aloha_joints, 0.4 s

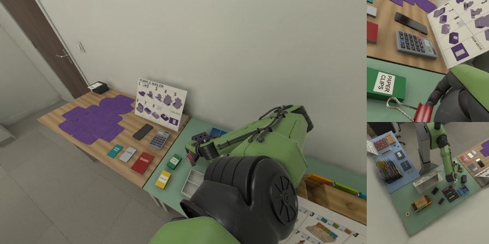R joints -52 77 133 -54 91, 301 -350 69, -1 0 -100, 95 -30 -1, 18, tips 15 24 124, 16 69 125, 7 44 63, -10 43 56. Torso joints 728. Base. Head -49 46. Camera 103 -61 705, 46 -52 -72, -75 -66 0
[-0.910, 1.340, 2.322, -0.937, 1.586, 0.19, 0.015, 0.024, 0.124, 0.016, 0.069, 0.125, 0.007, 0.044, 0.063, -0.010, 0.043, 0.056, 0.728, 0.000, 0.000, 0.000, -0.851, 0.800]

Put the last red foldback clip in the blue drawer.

[-0.894, 1.289, 2.307, -0.922, 1.534, 0.03, 0.018, 0.048, 0.117, 0.019, 0.045, 0.117, 0.007, 0.045, 0.063, -0.010, 0.043, 0.056, 0.776, 0.000, 0.000, 0.000, -0.851, 0.800]
